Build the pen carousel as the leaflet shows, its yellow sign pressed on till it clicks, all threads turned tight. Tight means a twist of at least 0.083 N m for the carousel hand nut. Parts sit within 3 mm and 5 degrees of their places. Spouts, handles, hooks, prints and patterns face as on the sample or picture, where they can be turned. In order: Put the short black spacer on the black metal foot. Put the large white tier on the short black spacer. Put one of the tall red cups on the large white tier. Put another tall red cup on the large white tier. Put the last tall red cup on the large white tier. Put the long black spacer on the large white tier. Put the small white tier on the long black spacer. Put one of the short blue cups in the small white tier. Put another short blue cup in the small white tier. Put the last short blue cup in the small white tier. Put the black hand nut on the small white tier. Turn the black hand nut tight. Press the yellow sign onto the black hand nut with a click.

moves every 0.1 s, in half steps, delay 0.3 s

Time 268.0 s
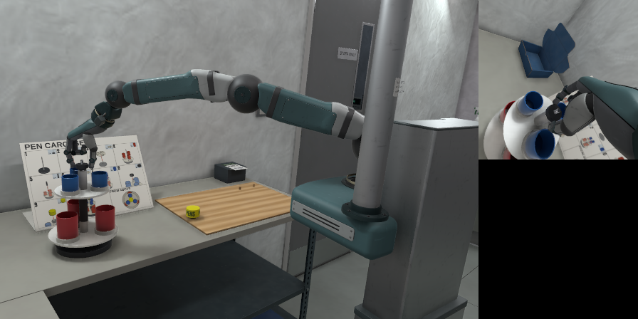C514 R392575523500600500403500524019t504524624i525570625m507544570e506516499

Rt511514498i492486496
Rt512509499i493489497
Rt512508500i493490497
Rt513508499
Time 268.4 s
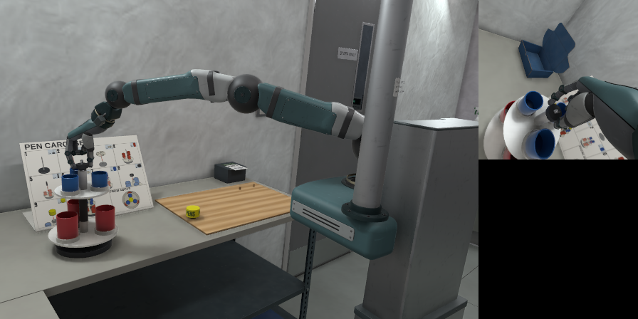C514 R392575523500600500403500524005t498533624i531561625m507544570e506516499

Rt513510498i493490496
Rt514511497i493490496
Rt514512496i492489495
Rt514513496i493488495
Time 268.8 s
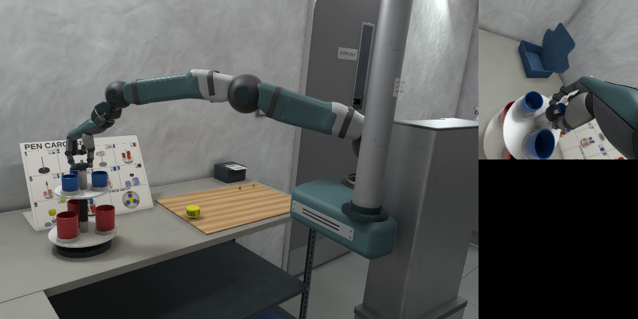C514 R392575523500600500403500524008t501530625i528563626m507544570e506516499

Rt513514496i494487496
Ri496486496
R501500499t504500499i497501500
Rt501497499i499503500
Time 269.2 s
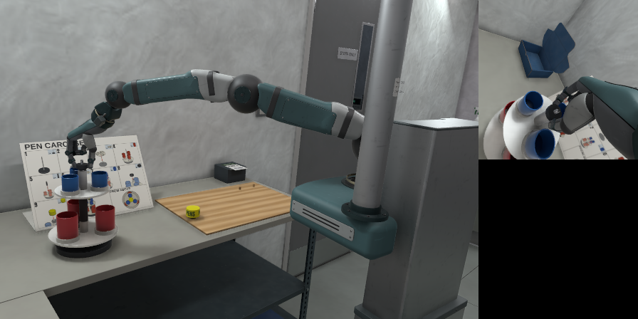C514 R392575523500600500403500524015t510526625i519567625m507544570e506516499

Rt500497500i501504500
Rt496498500i505502500
Rt489501500i511499500
Rt484506500i515494500
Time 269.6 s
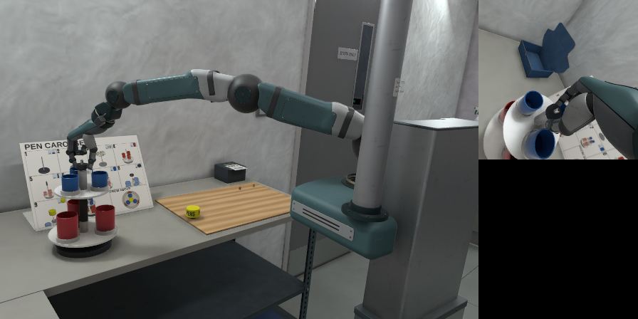C514 R392575523500600500403500524020t514523624i515571625m507544570e507516499

Rt485509500i513492500
Rt493510499i506491499
Rt504512499i498489498
Rt511514499i493487497
